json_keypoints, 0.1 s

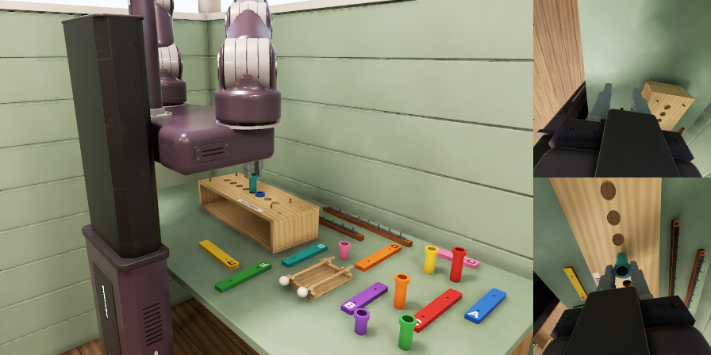R 331 144 929, 1 2 -100, 100 -6 1, 30. L 141 445 1016, 0 0 -100, 100 -6 0, 37. Base. Camera -430 -825 1298, 62 73 -30, 76 -65 0
{"right": {"points": [330.5, 142.5, 1048.6, 306.5, 146.0, 928.5, 356.1, 142.8, 928.8]}, "left": {"points": [141.7, 444.8, 1135.6, 170.0, 443.1, 1015.5, 112.8, 446.8, 1015.6]}, "base": [0.0, 0.0, 0.000]}

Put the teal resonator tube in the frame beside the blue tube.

{"right": {"points": [330.1, 142.3, 1047.9, 311.3, 145.5, 927.7, 350.9, 142.9, 928.0]}, "left": {"points": [141.5, 444.8, 1135.6, 169.9, 443.1, 1015.6, 112.7, 446.8, 1015.7]}, "base": [-0.1, -0.1, 0.000]}
